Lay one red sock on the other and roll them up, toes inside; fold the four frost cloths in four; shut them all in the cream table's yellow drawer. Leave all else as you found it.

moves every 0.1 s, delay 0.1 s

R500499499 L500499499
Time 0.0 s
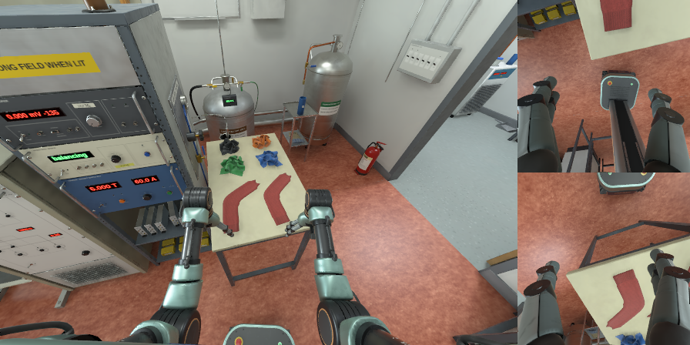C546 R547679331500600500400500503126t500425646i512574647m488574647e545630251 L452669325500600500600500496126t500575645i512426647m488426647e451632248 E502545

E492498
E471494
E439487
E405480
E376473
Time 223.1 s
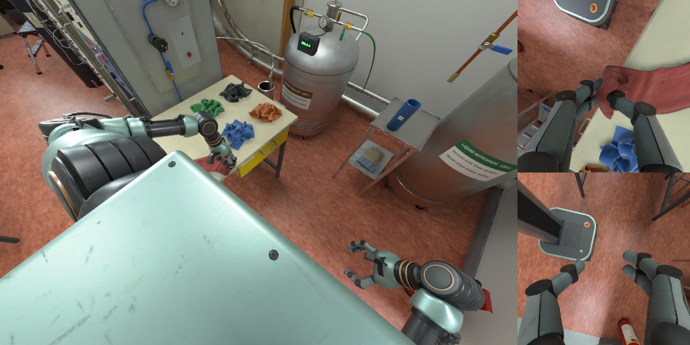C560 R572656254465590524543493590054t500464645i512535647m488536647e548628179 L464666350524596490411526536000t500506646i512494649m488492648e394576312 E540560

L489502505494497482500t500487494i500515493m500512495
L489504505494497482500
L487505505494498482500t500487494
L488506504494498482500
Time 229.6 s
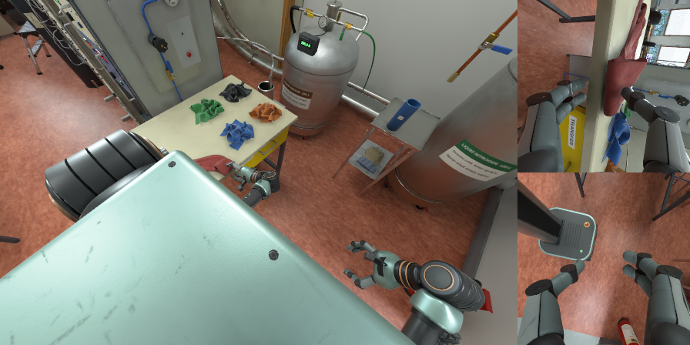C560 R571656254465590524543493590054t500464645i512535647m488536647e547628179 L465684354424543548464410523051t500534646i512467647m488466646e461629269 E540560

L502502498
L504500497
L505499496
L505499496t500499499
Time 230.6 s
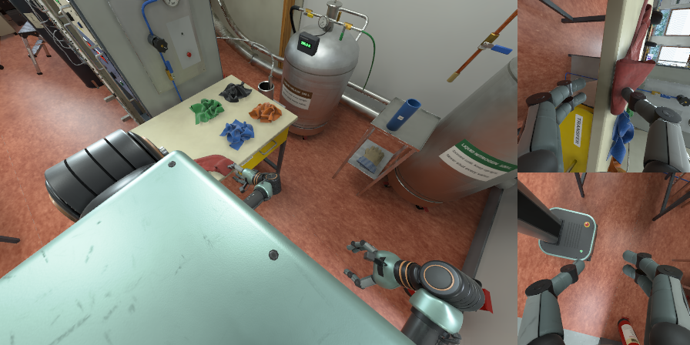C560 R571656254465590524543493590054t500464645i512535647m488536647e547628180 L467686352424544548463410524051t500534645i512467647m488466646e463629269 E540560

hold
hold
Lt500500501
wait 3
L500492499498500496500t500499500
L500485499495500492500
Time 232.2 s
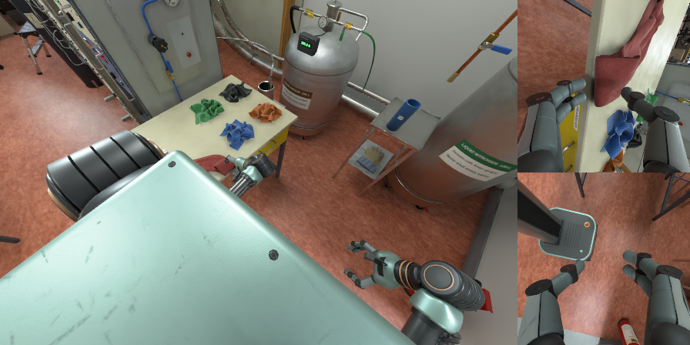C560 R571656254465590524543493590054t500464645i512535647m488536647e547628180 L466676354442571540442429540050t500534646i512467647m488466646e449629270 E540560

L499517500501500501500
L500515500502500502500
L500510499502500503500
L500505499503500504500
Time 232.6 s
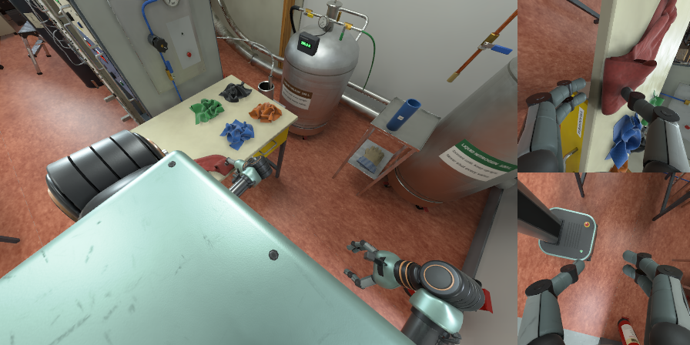C560 R571656254465590524543493590054t500464645i512535647m488536647e547628180 L466683354442571540442429540051t500534646i512467647m488466646e449629270 E540560

L500503498505500507500
L502503498507500510500t500500499
L504504497508500511500
L505503496508500512500
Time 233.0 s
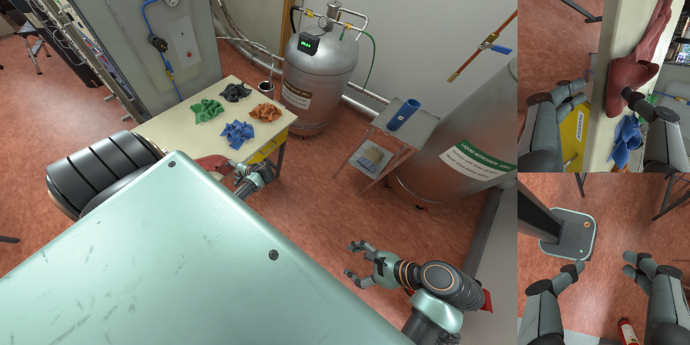C560 R571656254465590524543493590054t500464645i512535647m488536647e547628180 L466684354435562544449422535051t500535646i512467647m488466646e454629269 E540560

L504503495508500511500t500499500
L504502496507501510500
L502501498505501506500t500498500
hold
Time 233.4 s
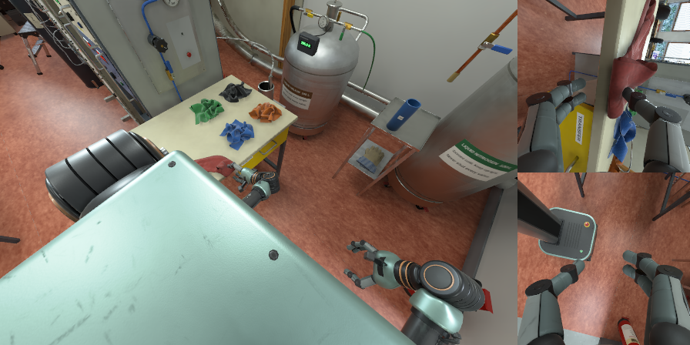C560 R571656254465590524543493590054t500464645i512535647m488536647e547628180 L467685353427546550462411526052t500535645i512467647m488466646e462629268 E540560

hold
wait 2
Lt500498500
L499498499t500495500i500505500m500505500
L499496498500502500500
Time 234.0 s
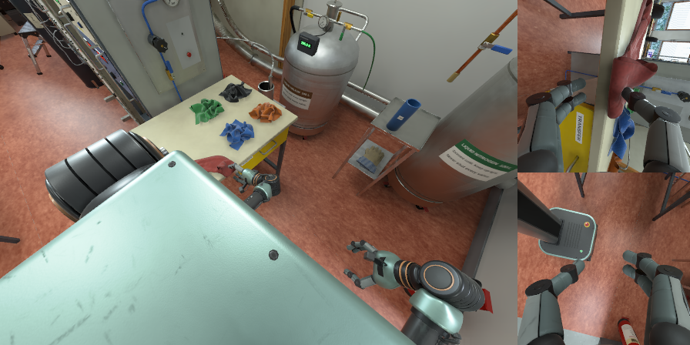C560 R571656254465590524543493590054t500464645i512535647m488536647e547628180 L468686353426543551464410525050t500534645i512467647m488467646e462629268 E540560

L500495498500503500500t500495500i500505500m500505500
L500495498t500495500i500505500m500505500
L500495499500501500500t500495500i500505500m500505500
L500495499t500495500i500505500m500505500
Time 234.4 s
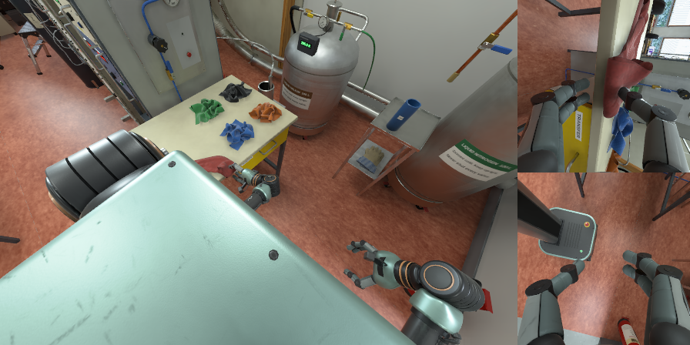C560 R571656254465590524543493590054t500464645i512535647m488536647e547628180 L468684352427543553465410526039t500529646i512473647m488473646e461629266 E540560

L500496499t500495500i500505500m500505500
L500496499t500495500i500505500m500505500
L500496499t500495500i500505500m500505500
L500496499t500495500i500505500m500505500
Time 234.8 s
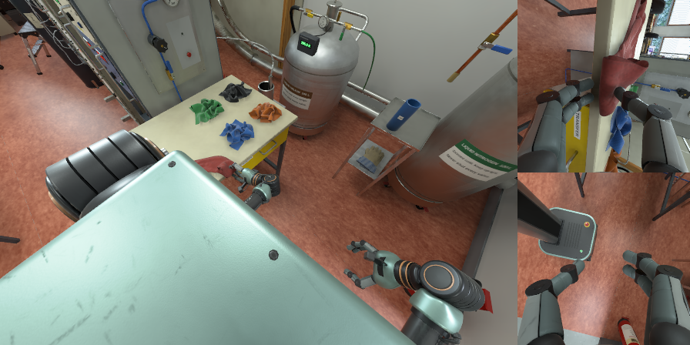C560 R571656254465590524543493590054t500464645i512535647m488536647e547628180 L468682352428544554465410526027t500523646i512479647m488479646e461629265 E540560

L500497499t500495500i500505500m500505500
L500496499t500495500i500505500m500505500
L500496499t500494500i500505500m500505500
L500496499t500494500i500505500m500505500
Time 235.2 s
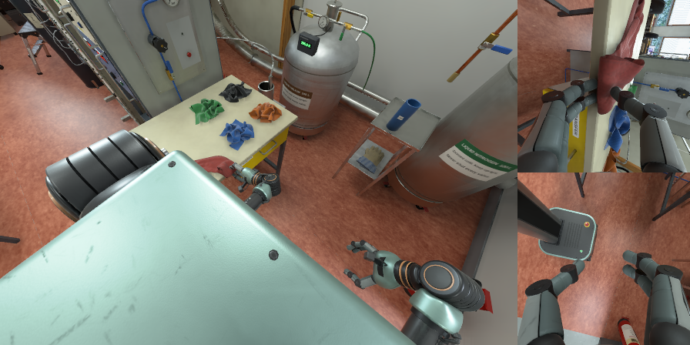C560 R571656254465590524543493590054t500464645i512535647m488536647e547628180 L468681352428544553465410526016t500518646i512484647m488484647e461629265 E540560

L500497499t500494500i500505500m500505500
Lt500494500i500505500m500505500
Lt500494500i500506500m500505500
Lt500493499i500506500m500506500
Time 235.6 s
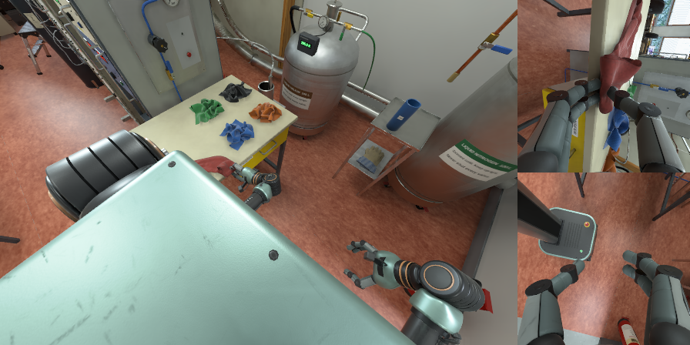C560 R571656254465590524543493590054t500464645i512535647m488536647e547628180 L468680352428543553465410526007t500512647i512489647m488489647e461629264 E540560

Lt500497498i500507499m500507499
Lt500497498i500508499m500508499
Li500509498m500508498
Li500508499m500508499
Lt500492497i500506497m500506497
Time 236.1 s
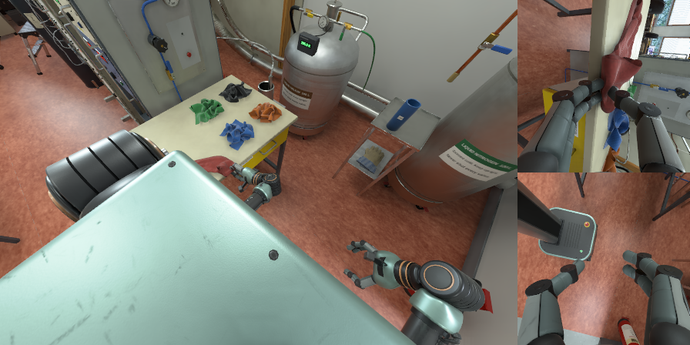C560 R571656254465590524543493590054t500464645i512535647m488536647e547628180 L469680352428544553465410526005t500514647i512493648m488492648e461629264 E540560

Lt500481492i500513494m500513494
Lt500473486i500519489m500519489
Lt500470484i500522488m500521489
Lm500521489
L499499499
hold
L501497498499500499500
L504494496498500497500
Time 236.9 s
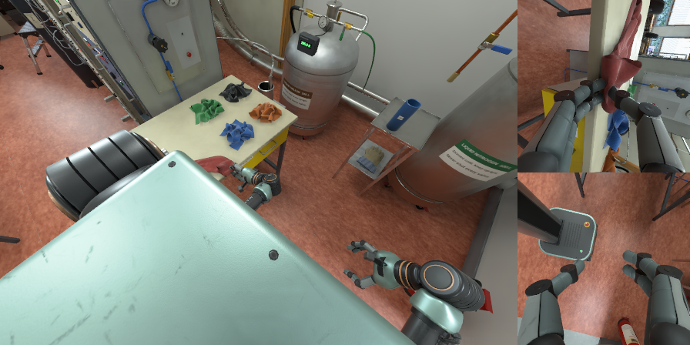C560 R571656254465590524543493590054t500464645i512535647m488536647e547628180 L468680352428544553465410526002t500514647i512494648m488494647e461629264 E540560

L506492493496500494500
L506491492494500492500
L504492492494500492500
L501494495495500493500
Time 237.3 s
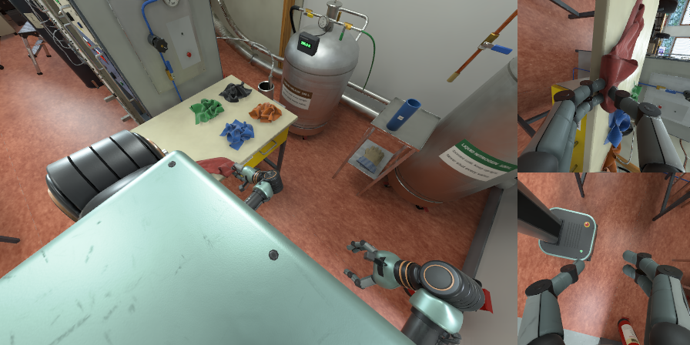C560 R571656254465590524543493590054t500464645i512535647m488536647e547628180 L471677349432553550457415532002t500513647i512494648m488494647e461628261 E540560

L499497497497500496500
hold
hold
hold
hold
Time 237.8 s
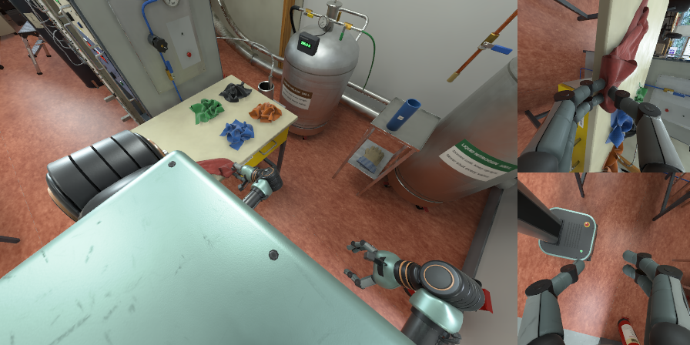C560 R571656254465590524543493590054t500464645i512535647m488536647e547628180 L471677348435558548453419535002t500513647i512494648m488494647e459628260 E540560

hold
R499497499 L500497499
R499491499e500492500 L500491499e500492500
R500484499e500484500 L500484499e499484500
R500481499e499479500 L499481499500500499500e499479501
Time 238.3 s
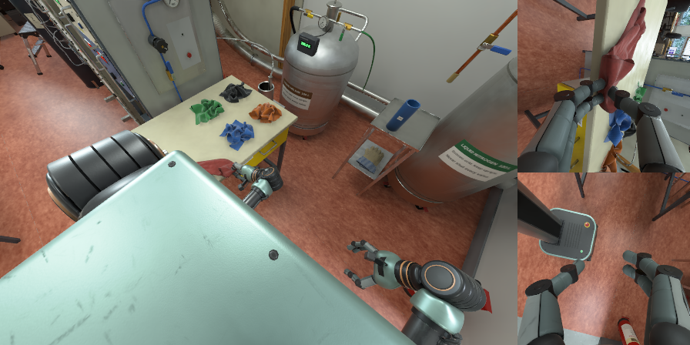C560 R571655254465590524543493590054t500464645i512535647m488536647e547629180 L471676348435558548453419535002t500513647i512494648m488494647e459629260 E540560

R499484499e499483500 L499484499e499483501
R499490500e499490500 L499490500e500490501
R499497500
hold
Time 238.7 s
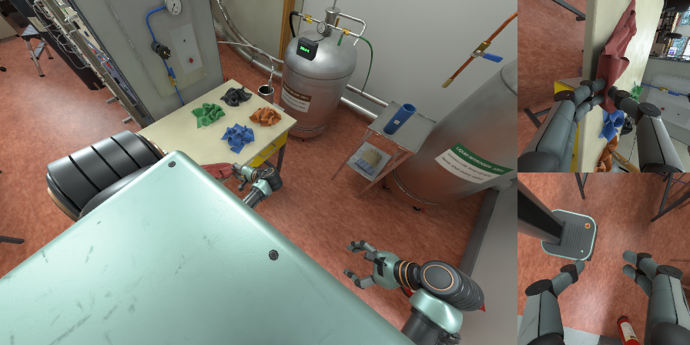C560 R571656254465590524543493590054t500464645i512535647m488536647e547628180 L471677348435559548453419535002t500513647i512494648m488494647e459629260 E540560

hold
L499499499
hold
L500497496498500497500
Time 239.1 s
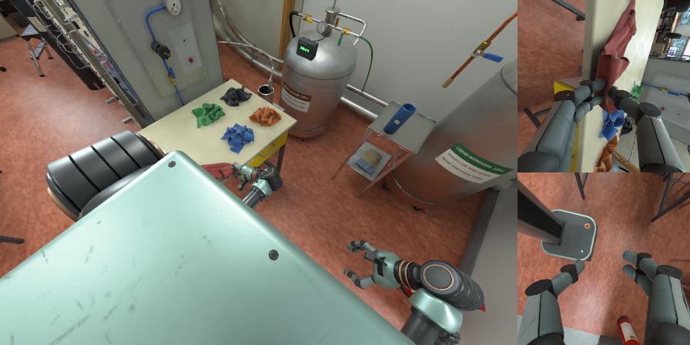C560 R571656254465590524543493590054t500464645i512535647m488536647e547628180 L471677348435559548453419535002t500513647i512494648m488494647e459628260 E540560

L502495492495500494500
L502493489492500490500
L502492487490500487500
L501490487489500486500
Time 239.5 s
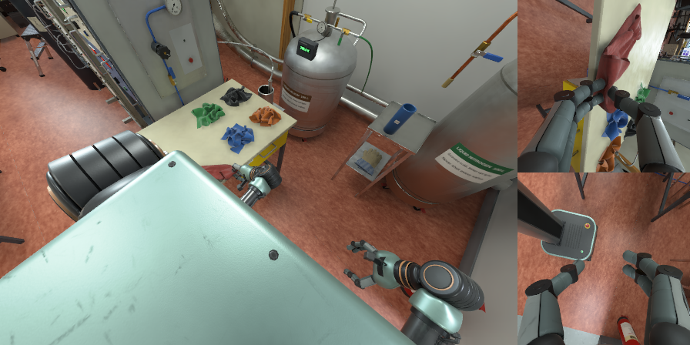C560 R571656254464590524543493590054t500464645i512535647m488536647e547628180 L472675345441569543445427541002t500513647i512494648m488494647e457628259 E540560

L501490489489500486500
L498490493489500485500
L497490495490499485500
L496489497490498485500
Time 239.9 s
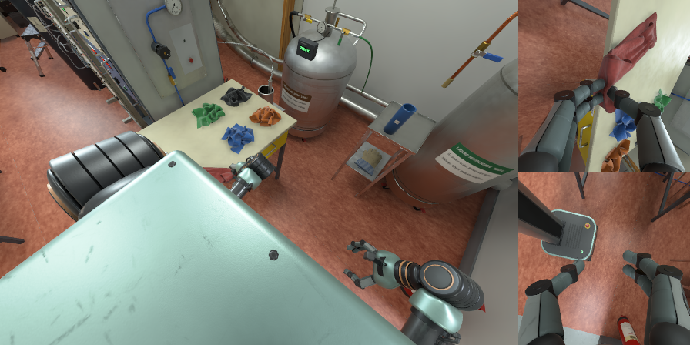C560 R571656254464590524543493590054t500464645i512535647m488536647e547628180 L473672341457585532432447551002t500513647i512494648m488494648e448628261 E540560

L496489497489498485500
L495490498489499486500
L495491498489499486500
L494494500490498485500
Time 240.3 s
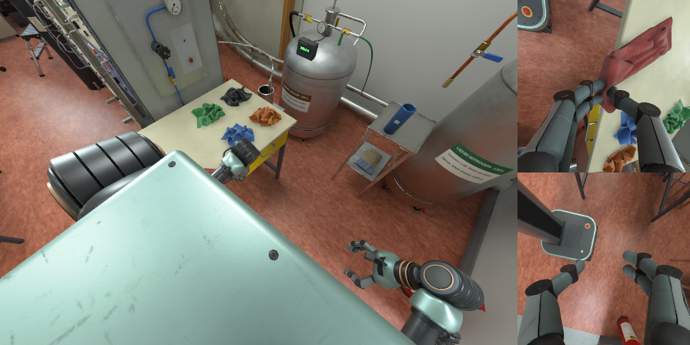C560 R571656254465590524543493590054t500464645i512535647m488536647e547628180 L472668340475595518423469555002t500512646i512494648m488494648e431625274 E540560

L492496502490497485500
L490497504489497485500
L488498507489497484500t500473485
L486498508489497484500
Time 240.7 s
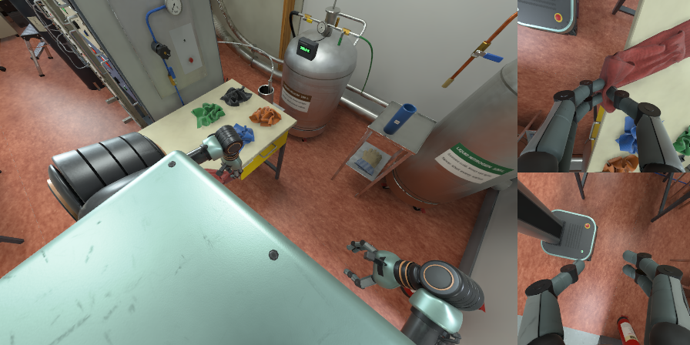C560 R572656254465590524543493590054t500464645i512535647m488536647e547628180 L469667341494600504417493555001t500512646i512493648m488493648e409610291 E540560

L485499508489497484500
L486500507490497484500
L486501507490497484500
L486503508491497484500
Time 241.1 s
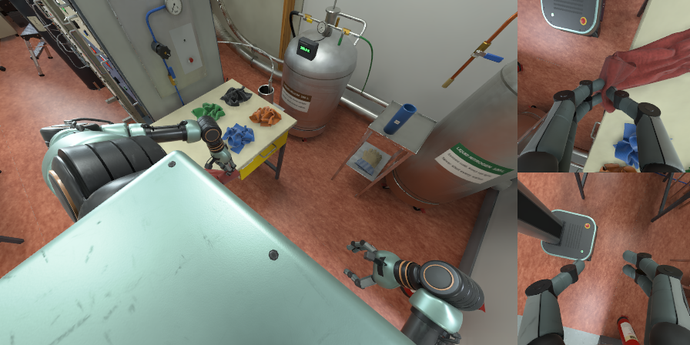C560 R572656254465590524543493590054t500464645i512535647m488536647e548628179 L464667344516598490416519551001t500511646i512493648m488493648e394581309 E540560

L485504509491497484500
L484505510492496485500
L485506510492496485500
L486508508492497484500
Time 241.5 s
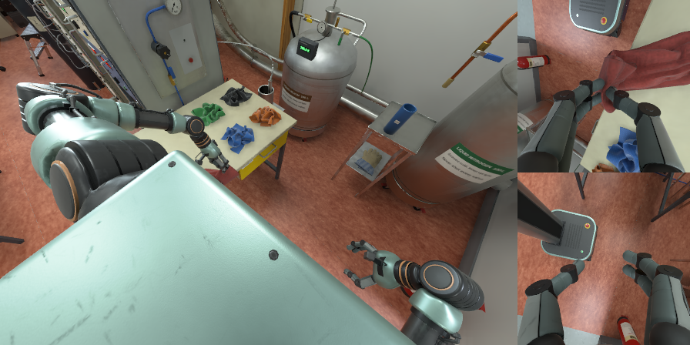C560 R571656254465590524543493590054t500464645i512535647m488536647e547628179 L457669348536591480420542543001t500511646i512493648m488493648e393564317 E540560

L487510506492497483500
L487513505492497484500
L487515506492498484500
L487516506493498485500
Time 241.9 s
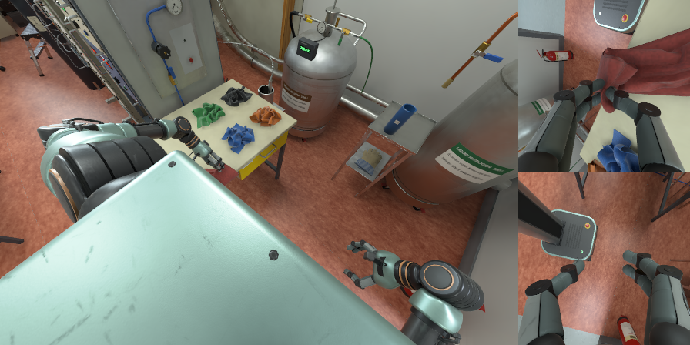C560 R572656254465590524543493590054t500464645i512535647m488536647e548628179 L452673352557577472431564534001t500511645i512493648m488493648e393580308 E540560

L488517506493498485500
L489516505494499488500
L493513503495499491500
L496507500497500496500
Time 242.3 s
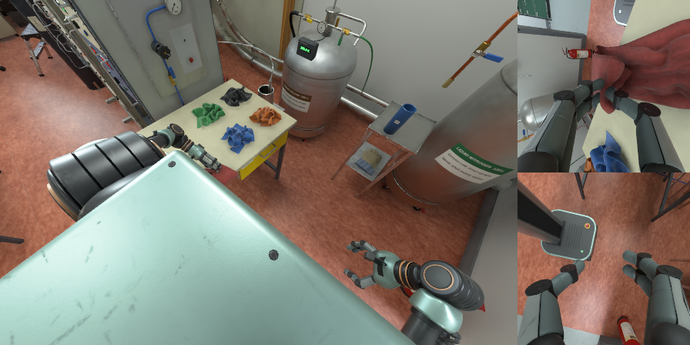C560 R572656254465590524543493590054t500464645i512535647m488536647e548628179 L448680354572561467445579526000t500510645i512493648m488493648e405598307 E540560

L498503498499500498500
hold
L499499499
hold
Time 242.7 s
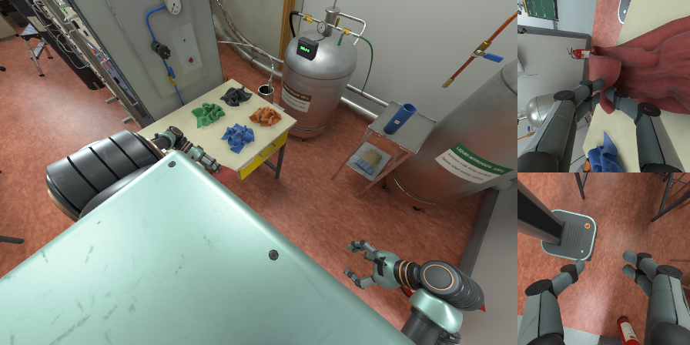C560 R572656254465590524543493590054t500464645i512535647m488536647e547628179 L447681354574558466447581524000t500510645i512493648m488493648e410601309 E540560

hold
hold
hold
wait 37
L498499497500498501500
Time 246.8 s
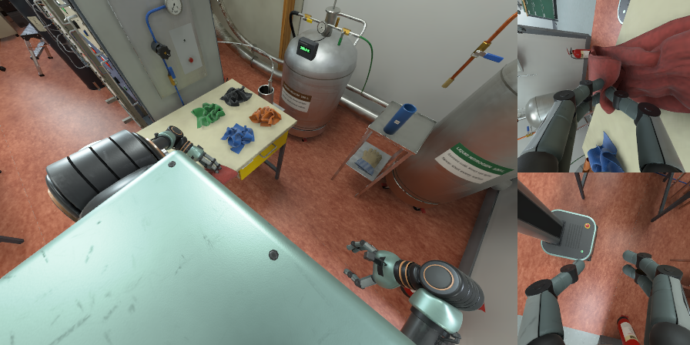C560 R572656254465590524543493590054t500464645i512535647m488536647e547628179 L447681354574558466447581524000t500510645i512493648m488493648e410601309 E540560

L497499495501495501500
L495499493501492501500
L494499492501491501500
L493500492501491501500
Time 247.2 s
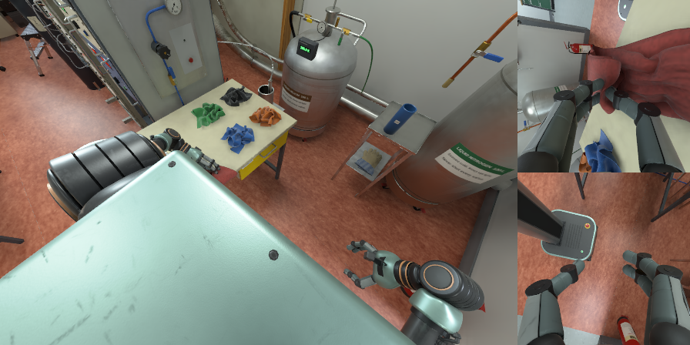C560 R572656254465590524543493590054t500464645i512535647m488536647e548628179 L446681353575560472444580521000t500510645i512493648m488493648e405599306 E540560

L494499492500491501500
L495499493500492501500
L497499494500494501500
hold
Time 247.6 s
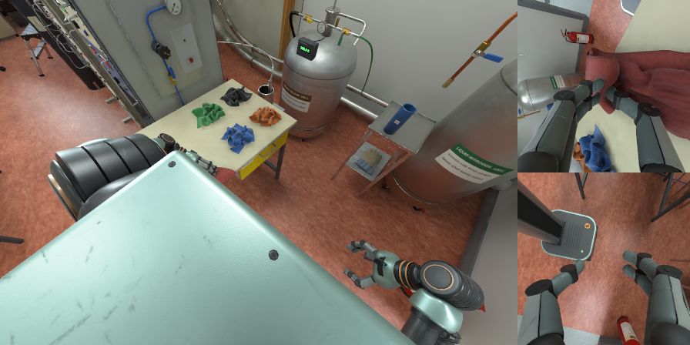C560 R572656254465590524543493590054t500464645i512535647m488536647e548628179 L444681351577561481440579514000t500510645i512493648m488493648e398594301 E540560

L500499498
hold
hold
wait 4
L500498499502501508500t500479489i500518490m500518490
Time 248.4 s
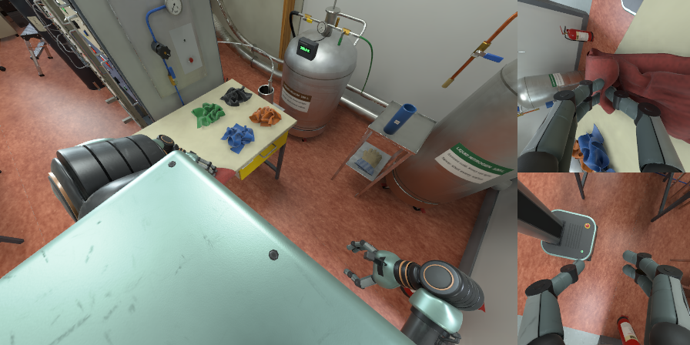C560 R572656254465590524543493590054t500464645i512535647m488536647e548628180 L443681350577561482440579513000t500510645i512493648m488493648e397593301 E540560

L500496499504502515500t500496496i500501496m500501496
L501495499505503519500t500517500i500480498m500483498
L502495499505503519500t500524501i500474499m500477499
L502495499505503519500t500526501i500476500m500475500
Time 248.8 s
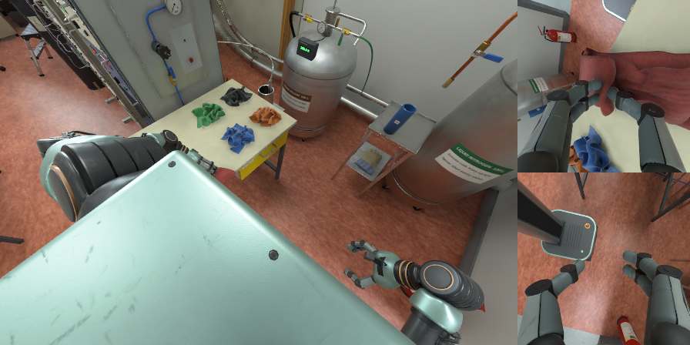C560 R572656254465590524543493590054t500464645i512535647m488536647e548628180 L443681350562577484426564519016t500518645i512484646m488485646e392584303 E540560

L502496499506503519500t500513500m500485500
L501496499506503518500t500504500i500495500
L502496499506503518500m500499500
L502497498506502519500
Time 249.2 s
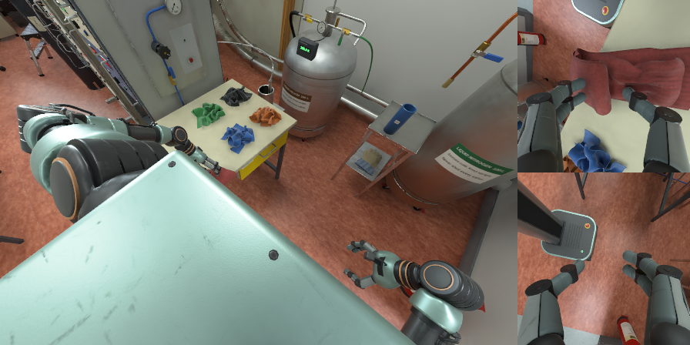C560 R572656254465590524543493590054t500464645i512535647m488536647e548628179 L443680350539591488413541527053t500536645i512466647m488466647e390570310 E540560

L503497498506502519500
L502498499506502518500
L501499500507503518500
L500500501507503519500
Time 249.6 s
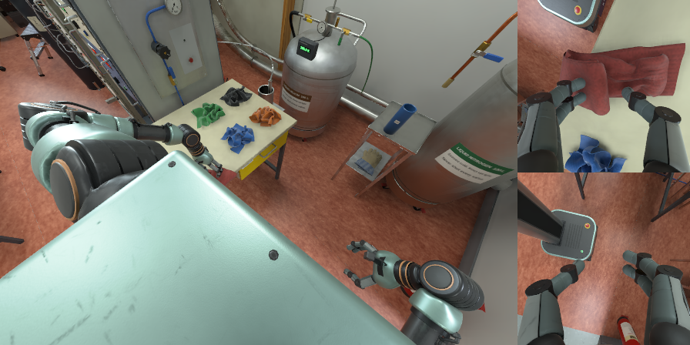C560 R571656254465590524543493590054t500464645i512535647m488536647e547628179 L443680350514599495406515532052t500535646i512466647m488466647e391570311 E540560

L500501501507503519500
L500502501508502519500
L500502500508502519500
L503501499508503519500
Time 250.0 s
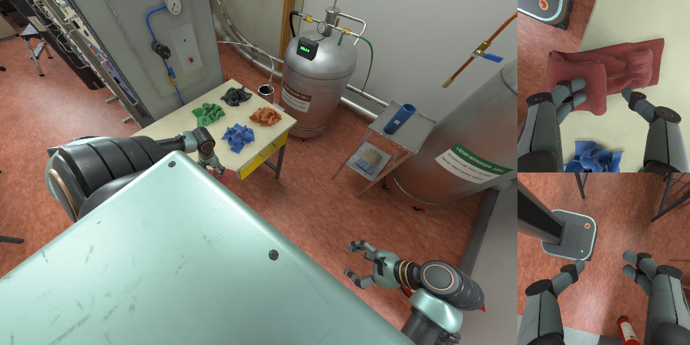C560 R572656254465590524543493590054t500464645i512535647m488536647e548628180 L443681351488599504407487536052t500535646i512466647m488466647e394588302 E540560

L503500498508503518500
L502499498505502512500
hold
Lm500499500
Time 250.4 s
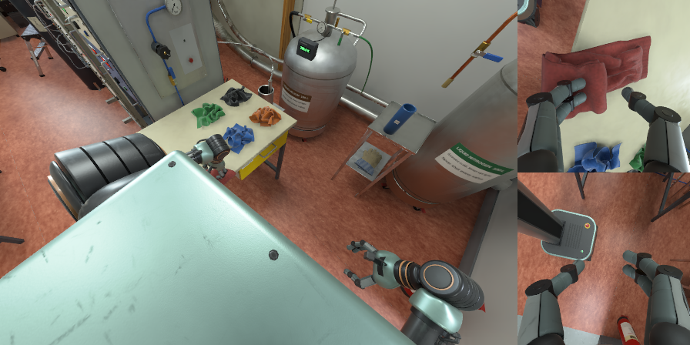C560 R571656254465590524543493590054t500464645i512535647m488536647e547628180 L444681351469594513413467537052t500535646i512466647m488467647e404606292 E540560

hold
hold
Li500500499
hold
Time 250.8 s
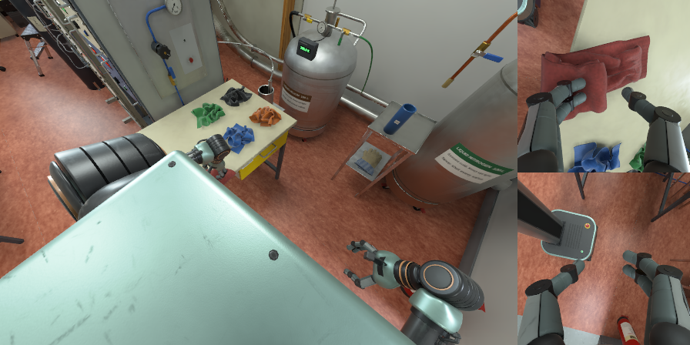C560 R572656254465590524543493590054t500464645i512535647m488536647e547628180 L444681351469594513413467537052t500535646i512466647m488466646e405606291 E540560

Li500499500
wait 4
Lm500499501
hold
hold
L502500499501501502500m500499500
L504499498502502504500
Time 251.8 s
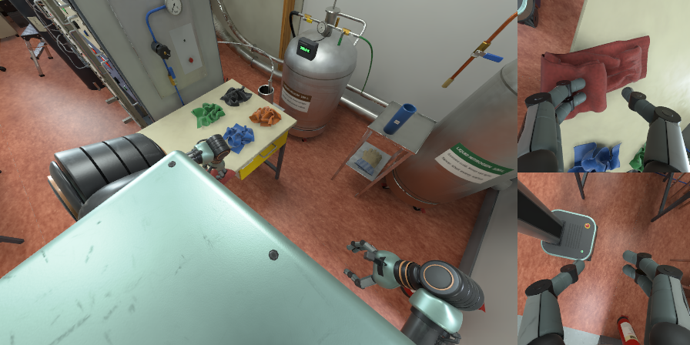C560 R571656254465590524543493590054t500464645i512535647m488536647e547628180 L443681351469594513413466537052t500535646i512466646m488466647e404606291 E540560

L506498498503502505500
L507496497503502505500i500499501m500498500
L506489498503503506500
L506482498503505507500
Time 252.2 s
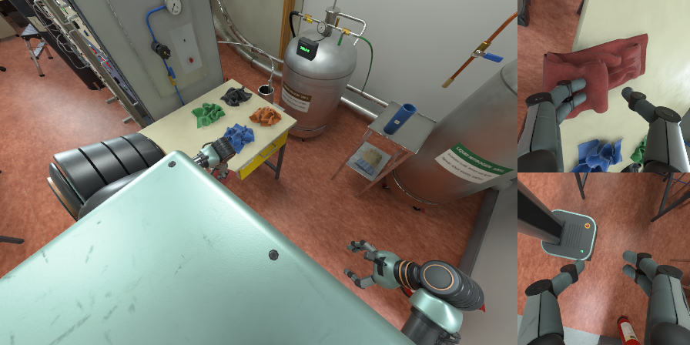C560 R571656254465590524543493590054t500464645i512535647m488536647e547628180 L446680350463591517417460538052t500535646i512466647m488466647e409611288 E540560

L511480496503507507500
L518483492504509506500m500501500
L526489487504510506500i500501500m500501500
L531497483504509507500
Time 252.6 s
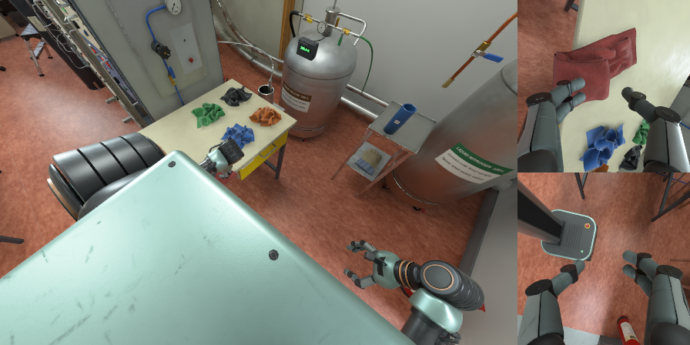C560 R572656254465590524543493590054t500464645i512535647m488536647e547628179 L451673348458587526425451544053t500535646i512465647m488465647e415617282 E540560

L530508482504508506500
L524517486504508505500
L513521493503506504500
L504523498502504503500
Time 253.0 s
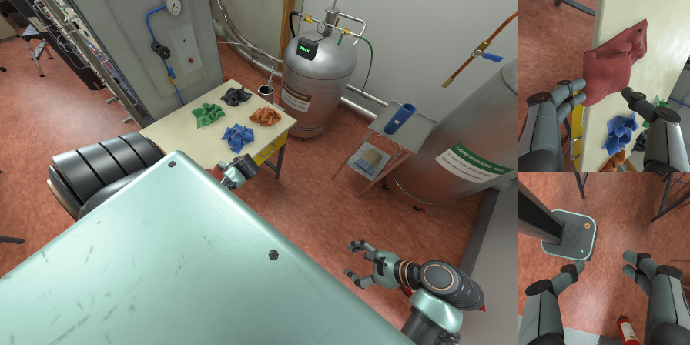C560 R571656254465590524543493590054t500464645i512535647m488536647e547628180 L462677343454582535435443550052t500535646i512466647m488466647e433626265 E540560

L499523501502502502500
L498523501503501503500
L498521501506500506500
L498519500508500510500
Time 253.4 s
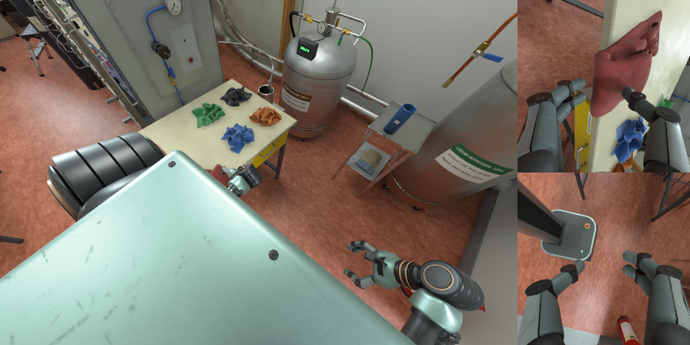C560 R572656254465590524543493590054t500464645i512535647m488536647e547628180 L462686343452578539439438549052t500535646i512466647m488466647e439627261 E540560

L498514500510500512500
L499508500511500513500
L499505500511500513500
L499505500511500513500
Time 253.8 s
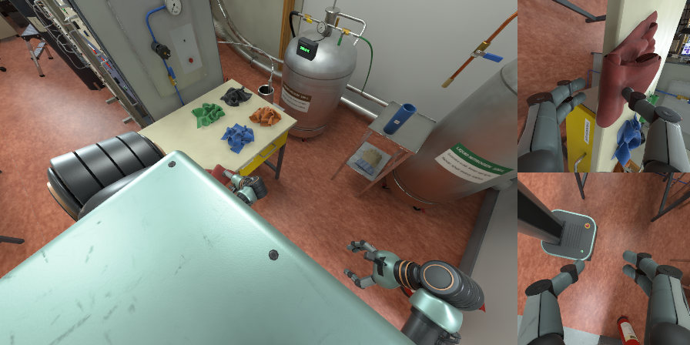C560 R571656254465590524543493590054t500464645i512535647m488536647e547628180 L461691344439563548451422540052t500535646i512466647m488466647e447628258 E540560

L498504501510500512500
L498503501509500511500
L499501500506500507500
hold
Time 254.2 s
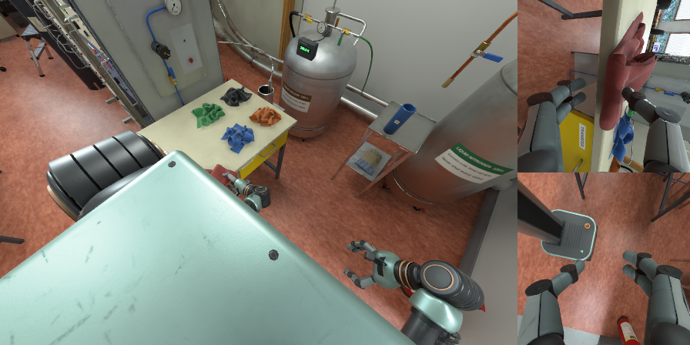C560 R571656254465590524543493590054t500464645i512535647m488536647e547628180 L461693345430545556465411528052t500535646i512466647m488466647e455628259 E540560

hold
hold
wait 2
L498500500
hold
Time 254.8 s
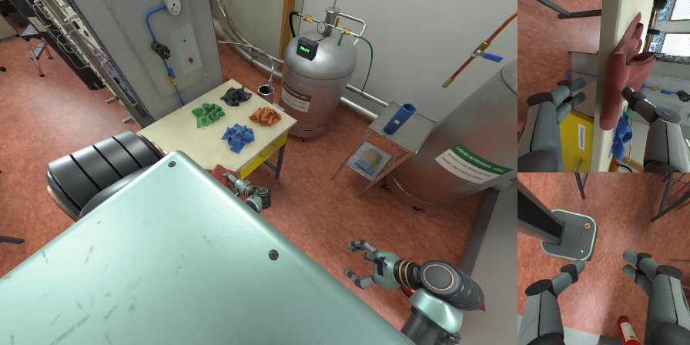C560 R571656254465590524543493590054t500464645i512535647m488536647e547628180 L461693345430544556466410527052t500535646i512466647m488466647e456628260 E540560

hold
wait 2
L499497499500501500500t500495500i500506500m500505500
L499495499500502500500
L499495499t500495500i500506500m500505500
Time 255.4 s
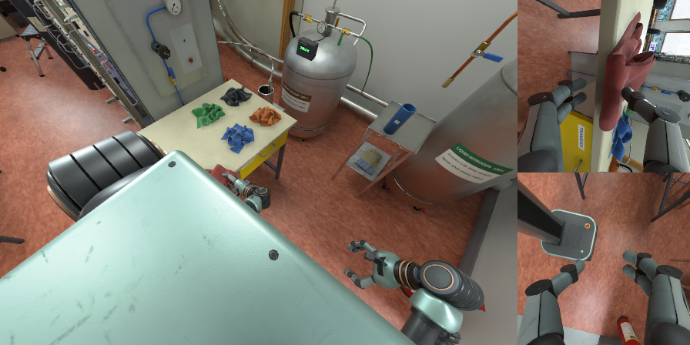C560 R571656254465590524543493590054t500464645i512535647m488536647e547628180 L460692344430544556466410528048t500533646i512469647m488468647e455628259 E540560

L499495500t500495500i500506500m500505500
L499496500t500494500i500507500m500505500
L499496500t500494500i500507500m500505500
L500497499t500494500i500507500m500505500
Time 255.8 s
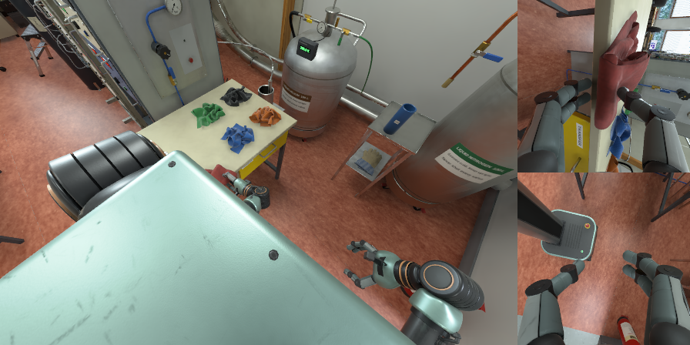C560 R571656254465590524543493590054t500464645i512535647m488536647e547628180 L460691345431544557466410528035t500527646i512476647m488474647e454628258 E540560

L500497499t500494500i500507500m500505500
L500496499t500494500i500507500m500505500
L499496499t500494500i500507500m500505500
L499496499t500494500i500507499m500505500
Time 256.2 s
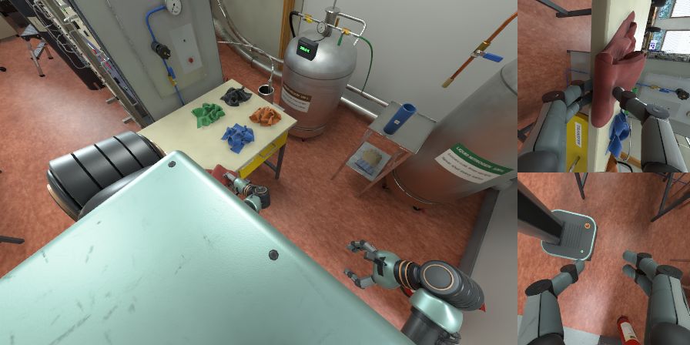C560 R571656254465590524543493590054t500464645i512535647m488536647e547628180 L460689345431544557466410528022t500520646i512484647m488480647e454628258 E540560

L499496500t500494500i500507499m500505500
Lt500494500i500506500m500505500
L499498500t500494500i500506500m500506500
Lt500493500i500506500m500506500
